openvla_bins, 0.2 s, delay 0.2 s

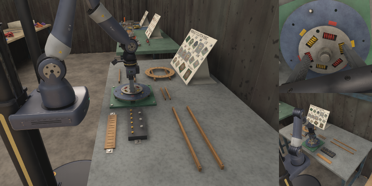R -42 -34 1032, 4 89 46, -8 -45 89, 73. Base. Camera 498, -3 -89 -46

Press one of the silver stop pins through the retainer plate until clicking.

132 128 105 128 128 128 153 128 128 128
